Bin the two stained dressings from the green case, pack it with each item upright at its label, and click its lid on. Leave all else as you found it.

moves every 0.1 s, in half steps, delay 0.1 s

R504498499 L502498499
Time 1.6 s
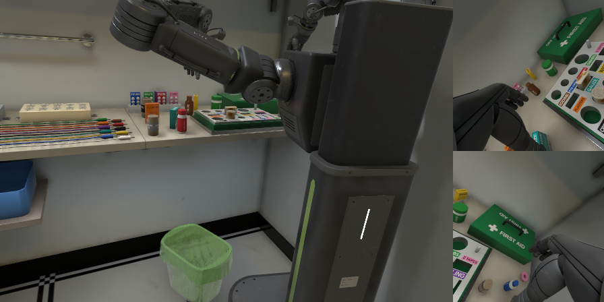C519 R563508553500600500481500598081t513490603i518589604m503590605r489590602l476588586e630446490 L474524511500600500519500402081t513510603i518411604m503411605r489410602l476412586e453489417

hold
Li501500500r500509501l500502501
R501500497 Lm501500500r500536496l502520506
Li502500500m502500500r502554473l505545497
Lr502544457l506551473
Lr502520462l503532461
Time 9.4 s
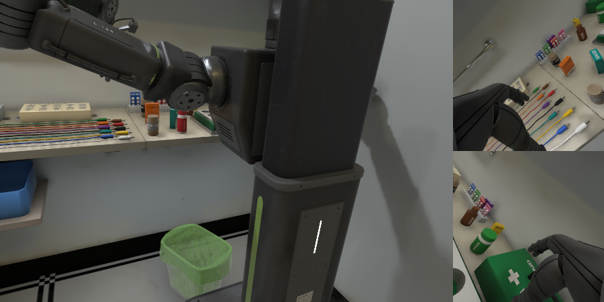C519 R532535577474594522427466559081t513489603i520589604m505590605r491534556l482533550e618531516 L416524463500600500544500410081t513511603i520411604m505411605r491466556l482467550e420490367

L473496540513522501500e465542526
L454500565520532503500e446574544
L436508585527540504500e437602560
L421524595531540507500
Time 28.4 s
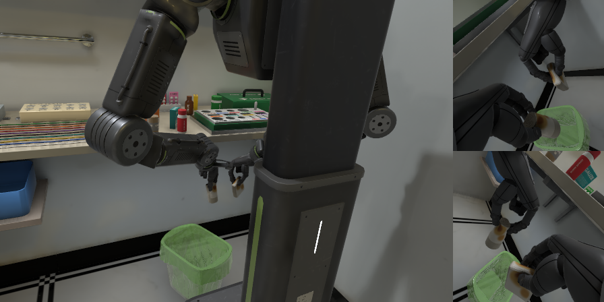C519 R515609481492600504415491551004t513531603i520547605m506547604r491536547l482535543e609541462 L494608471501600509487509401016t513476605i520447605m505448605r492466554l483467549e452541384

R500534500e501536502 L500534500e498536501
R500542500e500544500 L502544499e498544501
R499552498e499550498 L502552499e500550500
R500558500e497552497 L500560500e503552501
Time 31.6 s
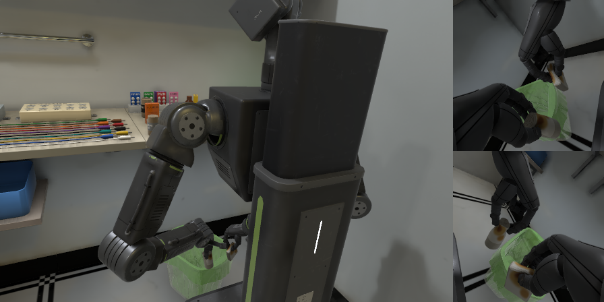C519 R515679481492600504415491551004t513531603i520547605m506547604r491536547l482535543e608610462 L494678471501600509487509401016t513476605i520447605m505448605r492466554l483467549e452610385

R502536499e505546502 L500538500e495546498
R502528499e505538502 L500528500e495538498
R500518500e503524503 L500518500e497524499
hold
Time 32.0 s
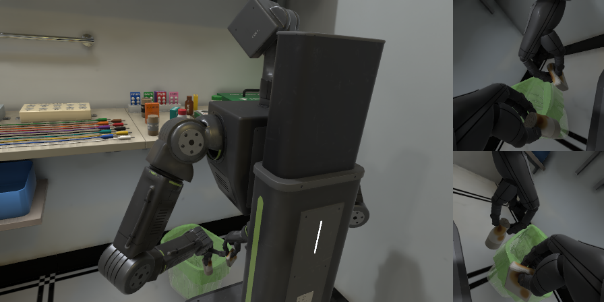C519 R515685481492600504415491551004t513531603i520547605m506547604r491536547l482535543e609618463 L494685471501600509487509401016t513476605i520447605m505448605r492466554l483467549e452618385

hold
hold
R490506523 L488506524
R476512550 L476512550
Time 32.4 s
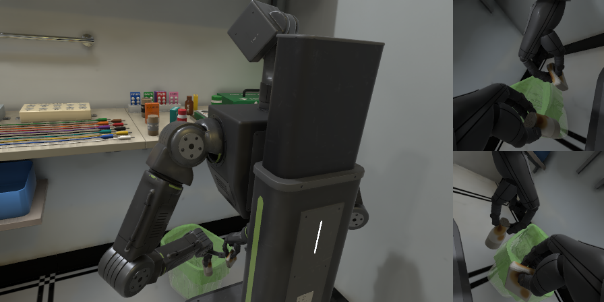C519 R515686481492600504415491551004t513531603i520547605m506547604r491536547l482535543e609619463 L494686471501600509487509401016t513476605i520447605m505448605r492466554l483467549e451619385

R462518579 L460518580
R451522596 L451522596
R446522606 L445522607
R443522609 L443522609
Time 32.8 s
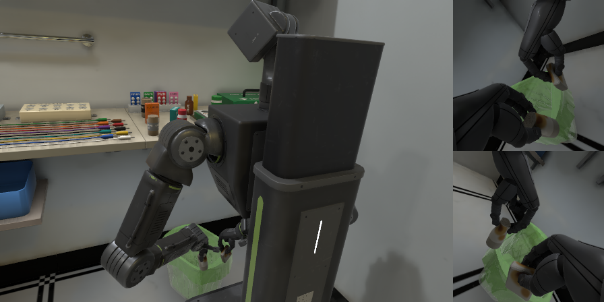C519 R509689493492600504415491551004t513531603i520547605m506547604r491536547l482535543e602621471 L488689482501600508487508401016t513476605i520447605m505448605r492466554l483467549e449621395

R444522611 L444522611
R447520608 L445522609500498500500
R453518595 L451518596
R461512577 L461514577
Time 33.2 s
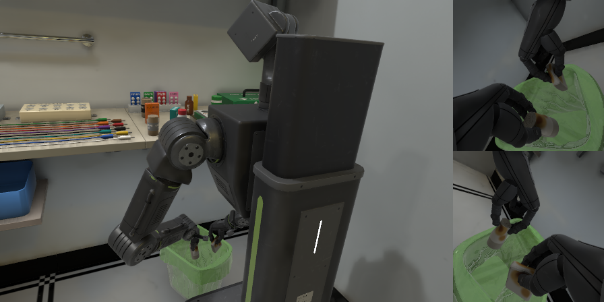C519 R499694512493600504415492551004t513531603i520547605m506547604r491536547l482535543e589621483 L477694502501600508488508401016t513476605i520447605m505448605r492466554l483467549e447621413

R476508548e460488537 L476508548
L489502521
hold
R500498500
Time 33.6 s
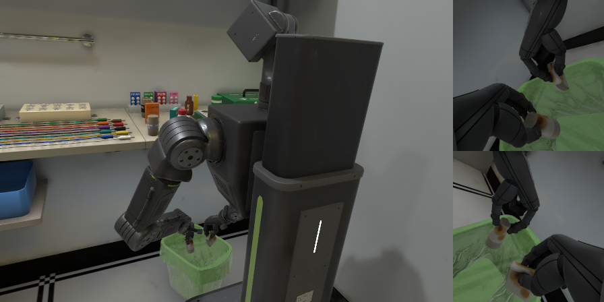C519 R494696523492600504415491551004t513531603i520547605m506547604r491536547l482535543e581619490 L472696512501600508488508401016t513476605i520447605m505448605r492466554l483467549e446620423

hold
hold
hold
Rt501508498
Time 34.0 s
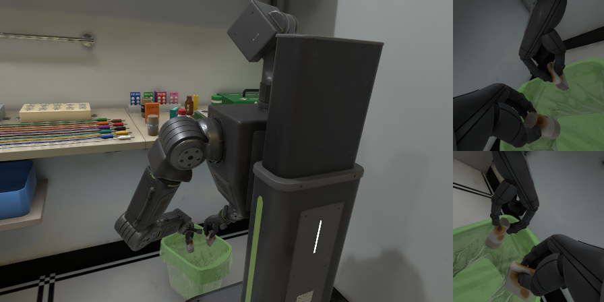C519 R494696523492600504415491552004t513531603i520547605m506547604r491536547l482535543e581619491 L472696512501600508488508401016t513476605i520447605m505448605r492466554l483467549e446620423

Rt500502499i500501500m499501500r500500501l500500501 Lt500504501i500495501m500495501r500500501
Rt500491501i500510501m500511501r500499502l500499502 Lt500512501i500487501m500486501
Rt500484501i500516500m500517501r500498507l501498506 Lt500518500i500482500m500481500l500500501
Rt500484501i500515500r500499504l501499504 Li500486499m500484499
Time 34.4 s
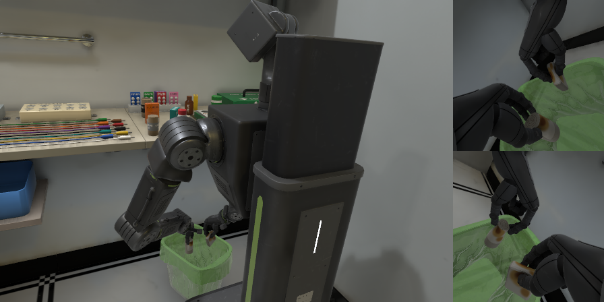C519 R494696523492600504415491552009t513529603i520550605m505550605r492536548l481535544e581619491 L472696512501600508488508401025t513480605i520441606m505443606r492466555l483467549e446620423

Rt500490500i500509500 Li500492499
Rm500503500r500500502l500500501
Rt500499500l500500501
hold
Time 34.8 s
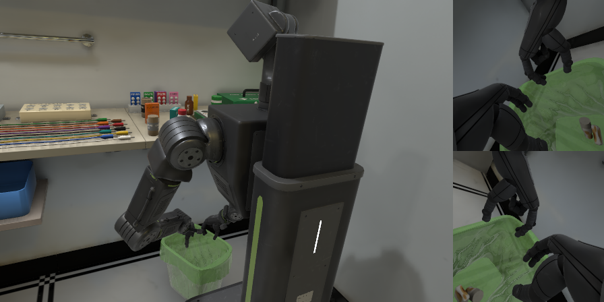C519 R494696523492600504415491552038t513514604i520565605m506564605r492535552l482533548e581619490 L472696512501600508488508401054t513494605i520427605m505427605r492466555l482467550e446620423

Rr500500501l500500501
Rr500500501l500500501
hold
Rr500499501
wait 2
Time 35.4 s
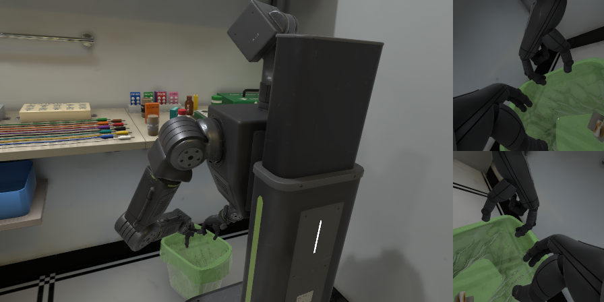C519 R494696523492600504415491552038t513514604i520565605m506565605r492534555l482533550e581619490 L472696512501600508488508401055t513494605i520427605m505427605r492466555l482467550e446620423

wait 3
R502496499 L500496500
R503476497 L501476497e485494495
R507454491499502498500 L502454489498498501500e475492484
R526444468499504496500 L508446460498496501500e472494455
R549450445497506497500 L517450427496492501500e479498429
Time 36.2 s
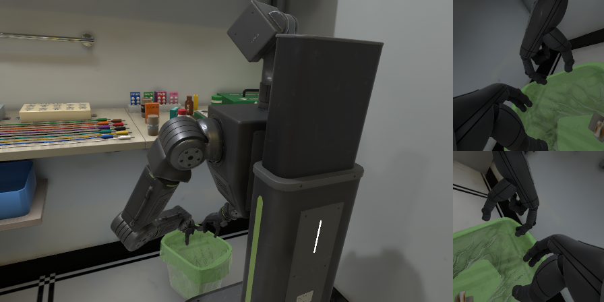C519 R494691522493600504415492552038t513514604i520565605m506565605r492534555l482533550e583619491 L472691511501600508489508401055t513494605i520427605m505427605r492466555l482467550e444619422

R568462425497508497500 L520462402496492500500e487500411
R575470416496510495500 L522470391494492500500e493498404
R578476412498510494500 L524476388494492500500e496494405
R580478412498508494500 L525478386494492500500e498490406
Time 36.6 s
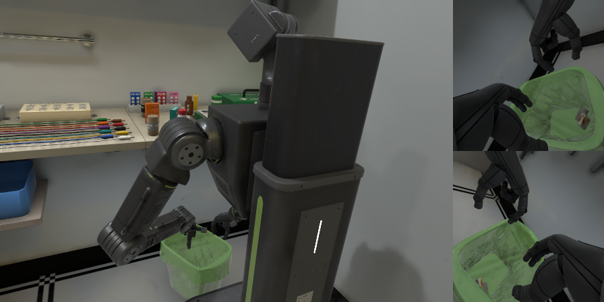C519 R506684509495600502418495556038t513514604i520565605m506565605r492534555l482533550e596619485 L476684495501600505494505400055t513494605i520427605m505427605r492466555l482467550e441619408

R580478414498508494500 L525480386494492500500e501484408
R578478412496508495500 L525480386494492502500e502480409
R575480416496508495500 L522480391496492501500
R568482425497508497500 L521482404496492500500
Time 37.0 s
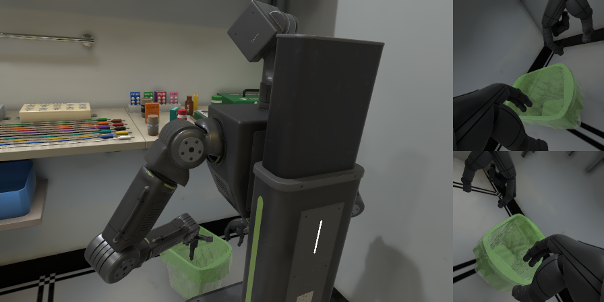C519 R520680494498600501421498561038t513514604i520565605m506565605r492534555l482533550e610616475 L480680475500600502499502400055t513494605i520427605m505427605r492466555l482467550e441616391

R545488451 L514488435
R523494476 L507494467
R506498493499500498500
hold
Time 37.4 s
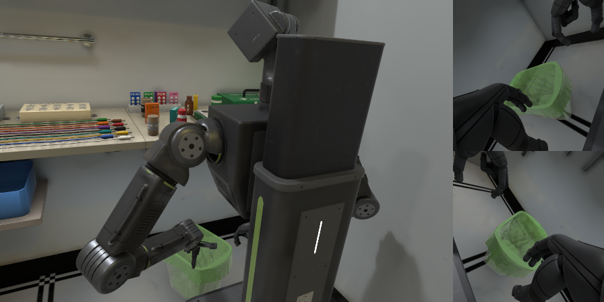C519 R528678486499600500422499563038t513514604i520565605m506565605r492534555l482533550e618612469 L483678464500600500502500400055t513494605i520427605m505427605r492466555l482467550e442613381

hold
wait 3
L500502500
hold
hold
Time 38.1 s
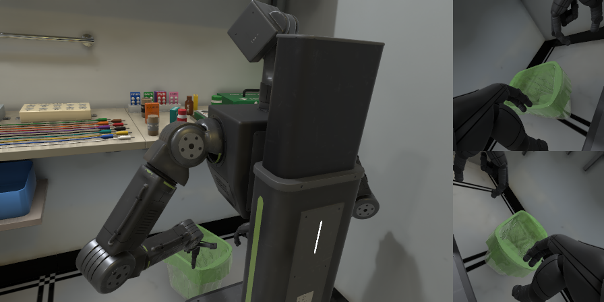C519 R528678486500600500422500563038t513514604i520565605m506565605r492534555l482533550e618612469 L483678464500600500502500400055t513494605i520427605m505427605r492466555l482467550e442613381

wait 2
R500496500 L500496500
R500490500e500490500 L500490500e499490503
R500482500e500482500 L500482500e501482502
R500474500e500472500 L500474500e501472502
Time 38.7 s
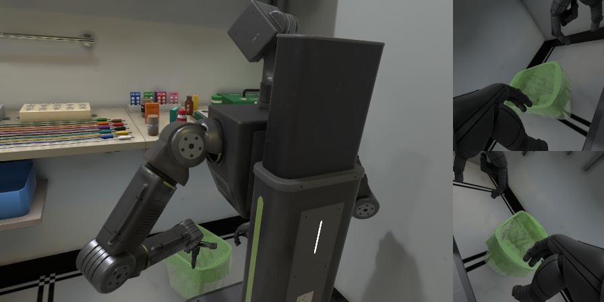C519 R528677486500600500422500563038t513514604i520565605m506565605r492534555l482533550e618612469 L483678464500600500502500400055t513494605i520427605m505427605r492466555l482467550e442613381

R500468500e500466500 L500466500e500466500
R500460500e500458500 L500458500e500458500
R499452498e500452500 L500452500e500452500
R499444498e500448500 L502444499e500448500
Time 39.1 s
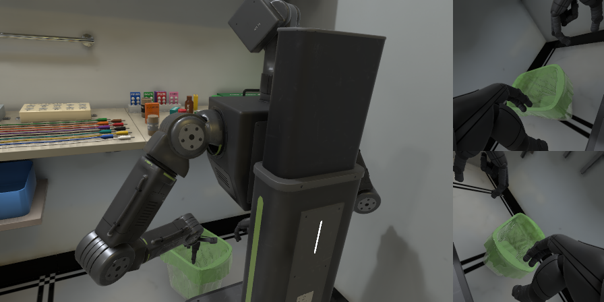C519 R528672486500600500422500563038t513514604i520565605m506565605r492534555l482533550e618606469 L482672464500600500502500400055t513494605i520427605m505427605r492466555l482467550e442607381

R500438500e503446501 L502438499e497446499
R502438499e503446501 L499436498e497446499
R502444499e503448501 L499444498e497448499
R502448499e500450500 L500450500e500450500
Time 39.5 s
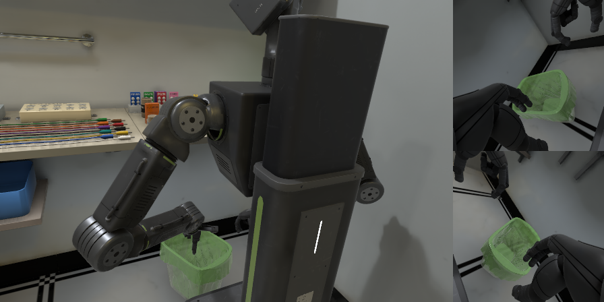C519 R528661486500600500422500563038t513514604i520565605m506565605r492534555l482533550e618597469 L483662464500600500502500400055t513494605i520427605m505427605r492466555l482467550e441597381

R500450500e500450500 L500452500e501452502
R500450500e500450500 L500450500e500450500
R500448500e500450500 L500448500e500450500
R500450500e500450500 L502450499e502450499
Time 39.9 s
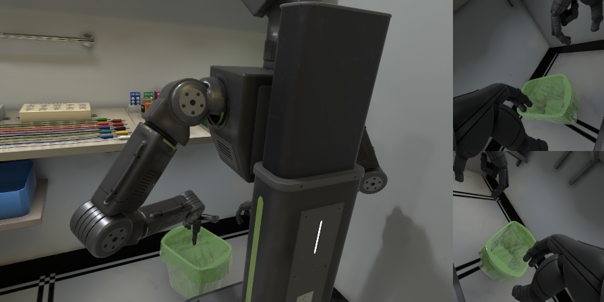C519 R528652486500600500422500563038t513514604i520565605m506565605r492534555l482533550e619588469 L482653464500600500502500400055t513494605i520427605m505427605r492466555l482467550e441588381

R500450500e500450500 L502450499e500450500
R500452500e500450500 L500450500e500450500
R500452500e500450500 L500452500e500450500
R500448500e500450500 L500448500e500450500
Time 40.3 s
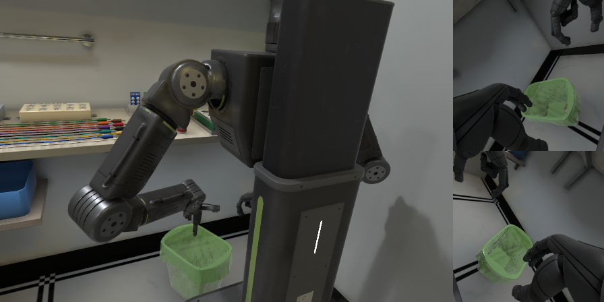C519 R528643486500600500422500563038t513514604i520565605m506565605r492534555l482533550e619579469 L483644464500600500502500400055t513494605i520427605m505427605r492466555l482467550e441579381

R499448498e500450500 L500450500e500450500
R501450497e500450500 L499450498e500450500
R502452499e500450500 L499452498e500450500
R500452500e500450500 L499452498e500450500
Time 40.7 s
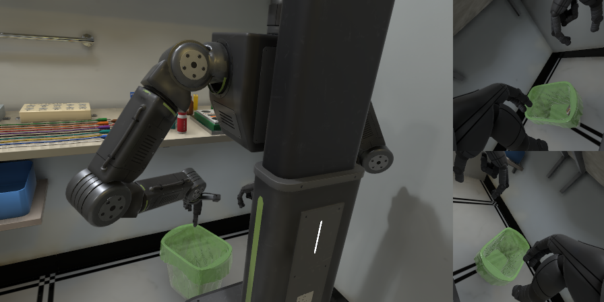C519 R528634486500600500422500563038t513514604i520565605m506565605r492534555l482533550e619570469 L482635464500600500502500400055t513494605i520427605m505427605r492466555l482467550e441571381

R500448500e500450500 L500448500e500450500
R500448500e500450500 L500448500e500450500
R500450500e500450500 L502448499e500450500
R500452500e500450500 L502452499e501450502
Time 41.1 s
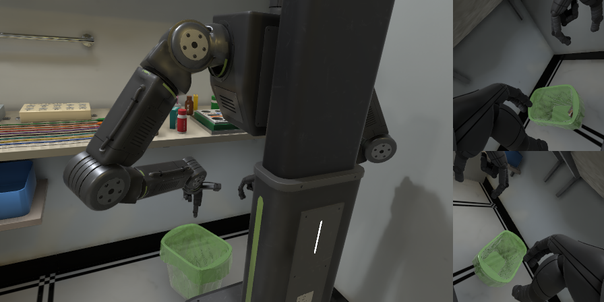C519 R528625486500600500422500563038t513514604i520565605m506565605r492534555l482533550e619561469 L482626464500600500502500400055t513494605i520427605m505427605r492466555l482467550e441562381

R499448498e500450500 L500450500e500450500
R499450498e500450500 L500450500e500450500
R502448499e500450500 L500448500e500450500
R502450499e500450500 L502450499e500450500
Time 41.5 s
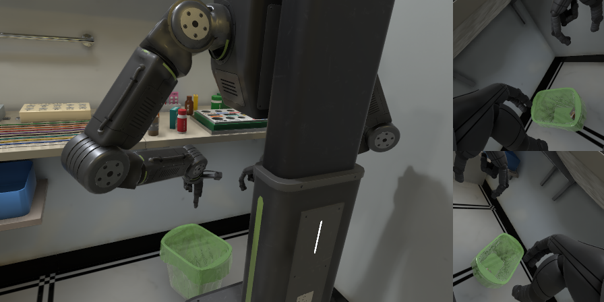C519 R527616486500600500422500563038t513514604i520565605m506565605r492534555l482533550e619552469 L482617464500600500502500400055t513494605i520427605m505427605r492466555l482467550e441553381

R500450500e500450500 L500450500e500450500
R500450500e500450500 L499450498e500450500
R500450500e500450500 L499448498e500450500
R500450500e500450500 L502450499e500450500
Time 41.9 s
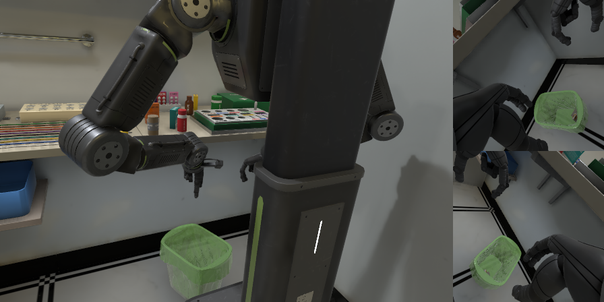C519 R528608486500600500422500563038t513514604i520565605m506565605r492534555l482533550e619543469 L482608464500600500502500400055t513494605i520427605m505427605r492466555l482467550e441544381

R500448500e500450500 L502448499e500450500
R500450500e500450500 L500452500e502450499
R502448499e500450500 L500450500e500450500
R501452497e500450500 L500452500e500450500
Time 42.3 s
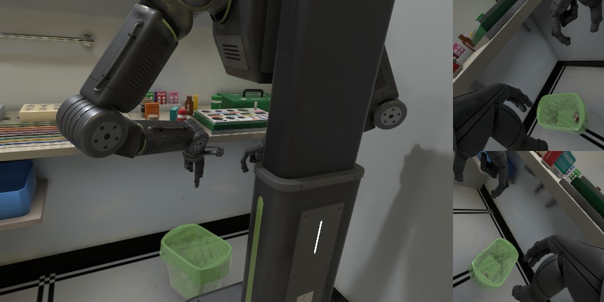C519 R528599486500600500422500563038t513514604i520565605m506565605r492534555l482533550e619534469 L483599464500600500502500400055t513494605i520427605m505427605r492466555l482467550e441535381

R501450497e500450500 L500448500e500450500
R500450500e500450500 L499450498e500450500
R500450500e499450498 L501450497e500450500
R500456500e497452499 L501456497e503452501
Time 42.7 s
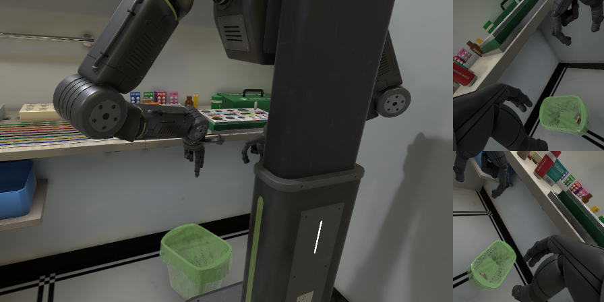C519 R528590486500600500422500563038t513514604i520565605m506565605r492534555l482533550e619525469 L482590464500600500502500400055t513494605i520427605m505427605r492466555l482467550e441526381

R499462498e497454497 L500462500e505454502
R500470500e497462499 L500470500e503462501
R500478500e497474499 L500478500e503474501
R500486500e500486500 L500486500e500486500
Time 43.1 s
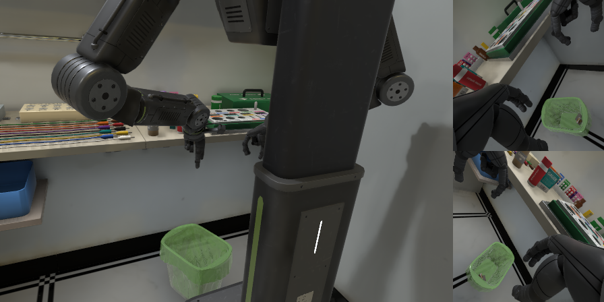C519 R528583486500600500422500563038t513514604i520565605m506565605r492534555l482533550e618517469 L483583464500600500502500400055t513494605i520427605m505427605r492466555l482467550e442518381

Re500494500
hold
hold
hold
B500500495
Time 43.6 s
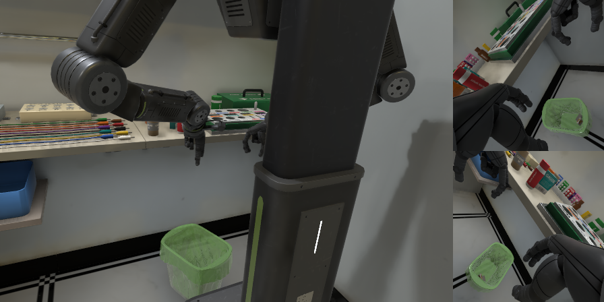C519 R528581486500600500422500563038t513514604i520565605m506565605r492534555l482533550e618515469 L482582464500600500502500400055t513494605i520427605m505427605r492466555l482467550e442516381

B499501485
B498502474
B497504463
B497505452
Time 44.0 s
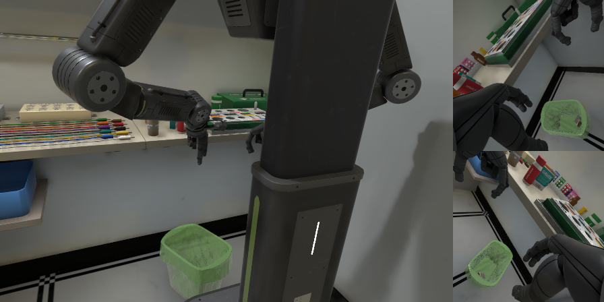C519 R531581485500600500426500567038t513514604i520565605m506565605r492534555l482533550e620515465 L485582466500600500496500400055t513494605i520427605m505427605r492466555l482467550e440516384

B496505443
B495505436
B495506430
B495507426
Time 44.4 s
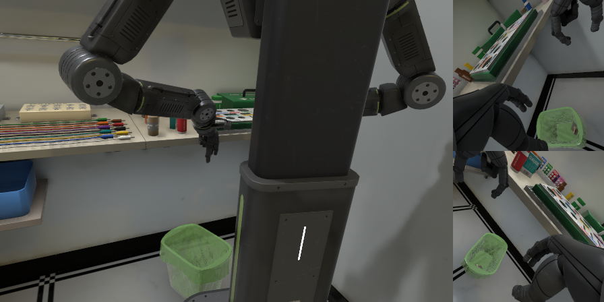C519 R542581482500600500439500579038t513514604i520565605m506565605r492534555l482533550e625515447 L493582471500600500478500402055t513494605i520427605m505427605r492466555l482467550e435516397

B495508423
B495508421
B495507421
B495506424
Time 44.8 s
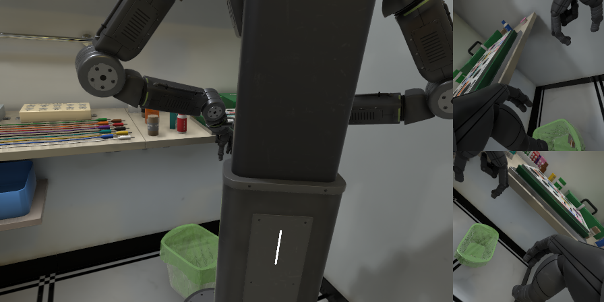C519 R555581475500600500459500591038t513514604i520565605m506565605r492534555l482533550e628515422 L505582476500600500456500410055t513494605i520427605m505427605r492466555l482467550e431516417

B495506429
B495506434
B496506441
B497505450
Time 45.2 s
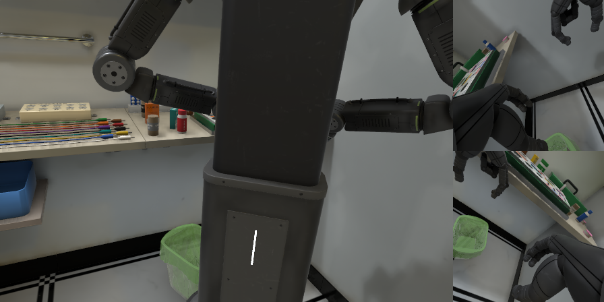C519 R565581466500600500479500598038t513514604i520565605m506565605r492534555l482533550e625515398 L517582478500600500438500421055t513494605i520427605m505427605r492466555l482467550e432516436

B497504460
B498502470
B499501481
B499501492
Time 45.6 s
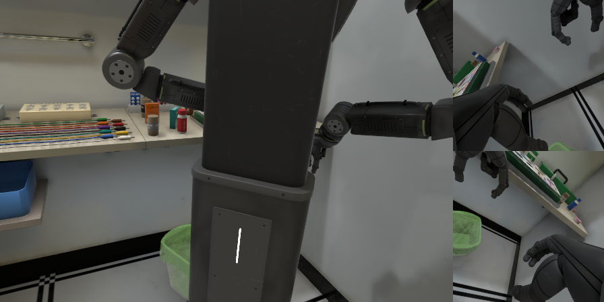C519 R570581461500600500490500599038t513514604i520565605m506565605r492534555l482533550e621515385 L522582478500600500430500429055t513494605i520427605m505427605r492466555l482467550e435516447

hold
hold
hold
hold
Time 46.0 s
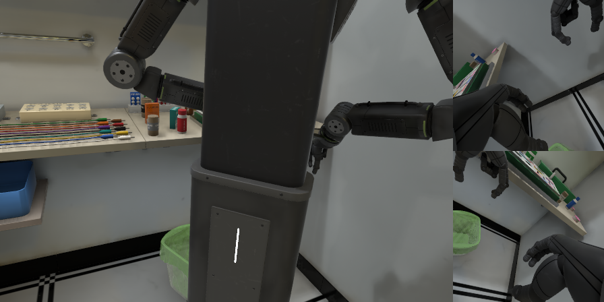C519 R570581460500600500491500600038t513514604i520565605m506565605r492534555l482533550e621515383 L523582477500600500429500429055t513494605i520427605m505427605r492466555l482467550e435516448

L500468500499494498500t500503500i500497500m500497500
L497436503499490498500t500509500i500492500m500492500
L490406519499482496500i500492500m500492500
L480394538498478494500
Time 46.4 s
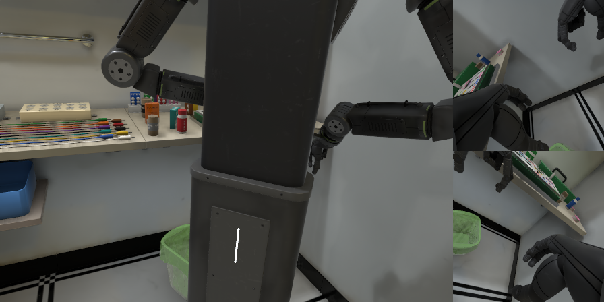C519 R570581460500600500491500600038t513514604i520565605m506565605r492534555l482533550e621515384 L522575478501600500432500426065t513500605i520422605m505422605r492466555l482467550e434515448

L467404566498474494500
L457422589498474494500
L447446608499474496500
L444462616500476496500e466450556
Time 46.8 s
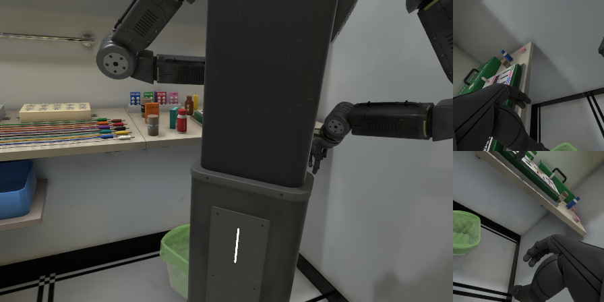C519 R570581460500600500491500600038t513514604i520565605m506565605r492534555l482533550e621515384 L517559490505600498444501417072t513503605i520419605m505418605r492466555l482467550e429510452

L441472619500476496500
L441474619500478494500
L441474619498478494500
L441474619499478496500
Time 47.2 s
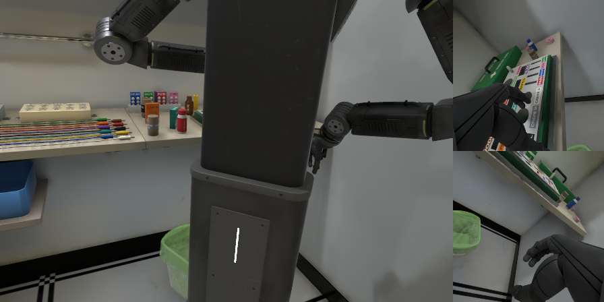C519 R570581460500600500491500600038t513514604i520565605m506565605r492534555l482533550e621515384 L506554511508600498457502410072t513503605i520419605m505418605r492466555l482467550e423501462

L441474619499478496500
L441474619500478496500
L441474619500478496500
L441474619500476496500
